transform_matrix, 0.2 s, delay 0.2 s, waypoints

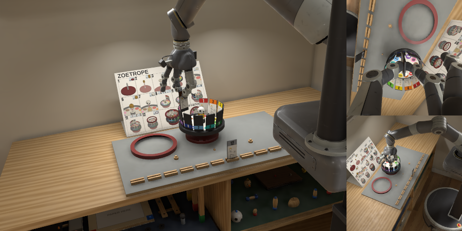R 591 323 1004, 6 2 -100, 90 44 6, 0, tips 0 -12 175, 30 95 176, 0 9 177, -30 95 176. Base. Camera -548 529 1414, 91 -13 -40, -17 -98 -7
matrix: -0.438 0.897 0.061 0.591 0.899 0.437 0.023 0.323 -0.006 0.065 -0.998 1.004; gripper: 0.000; thumb: 0.000 -0.012 0.175; index: 0.030 0.095 0.176; middle: 0.000 0.009 0.177; ring: -0.030 0.095 0.176
base: 0.000 0.000 0.000

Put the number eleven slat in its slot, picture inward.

matrix: -0.530 0.846 0.053 0.649 0.848 0.529 0.036 0.312 0.003 0.064 -0.998 1.003; thumb: 0.000 0.008 0.164; middle: 0.000 -0.023 0.158
